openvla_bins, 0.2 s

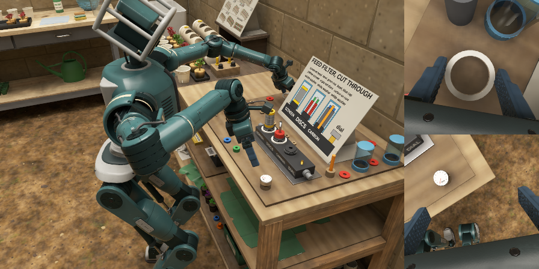R 150 45 996, 38 78 50, -2 55 -83, 110. L 434 -206 1680, 47 55 69, 52 46 -72, 61. Base. Camera 834, -4 -83 -55

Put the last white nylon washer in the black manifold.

128 128 128 128 128 128 255 110 106 101 128 128 128 126 128 128 128
